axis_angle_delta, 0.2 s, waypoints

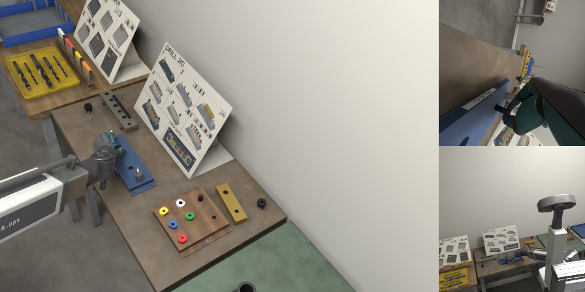R 548 448 53, 74 40 -54, -49 87 -4, 0, tips 16 35 122, 17 57 121, 7 32 70, -8 29 64, -17 31 56. Base. Camera 361 -523 1093, 36 59 -72, 89 -44 9

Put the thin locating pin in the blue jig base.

position: 0.0 0.0 -0.4; thumb: 0.1 1.3 -0.5; index: 0.1 -0.9 -0.3; middle: 0.0 0.0 0.0; ring: 0.0 0.1 0.0; little: 0.1 0.0 0.0
